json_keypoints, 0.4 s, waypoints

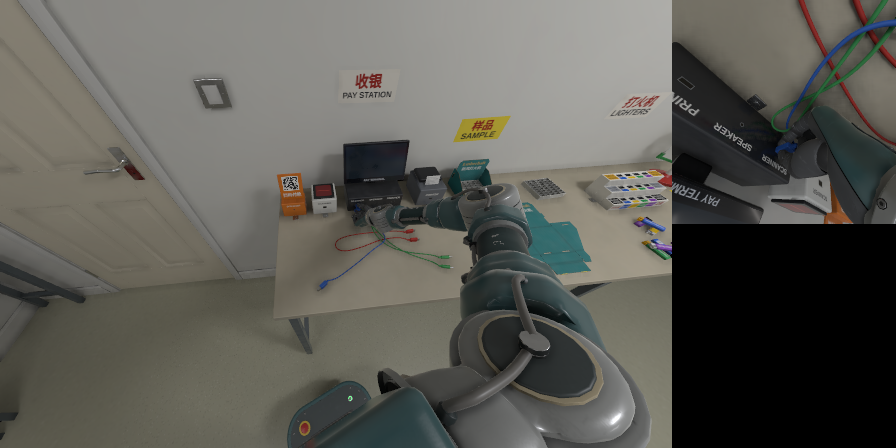R 651 -417 868, 99 -11 -10, -9 8 -99, 0, tips 11 47 121, 16 64 127, 7 45 63, -11 43 56, -22 42 51. Base. Head -27 51. Camera 120 -41 1541, 56 -28 -78, -45 -89 0
{"arm": {"points": [531.9, -403.8, 879.5, 651.5, -417.8, 878.0, 649.7, -416.2, 858.1], "thumb": [11.4, 46.9, 121.2], "index": [15.9, 63.7, 127.3], "middle": [6.7, 45.4, 62.7], "ring": [-10.5, 43.4, 55.9], "little": [-21.8, 42.0, 50.6]}, "base": [0.0, 0.0, 0.000], "head": [-0.471, 0.885]}

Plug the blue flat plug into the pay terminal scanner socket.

{"arm": {"points": [529.7, -402.8, 879.0, 649.4, -415.9, 879.0, 647.7, -415.5, 859.1], "thumb": [16.8, 59.6, 115.9], "index": [19.9, 33.9, 115.8], "middle": [6.7, 45.2, 62.7], "ring": [-10.3, 43.0, 56.2], "little": [-21.3, 42.0, 50.3]}, "base": [-0.1, -0.1, -0.001], "head": [-0.467, 0.884]}
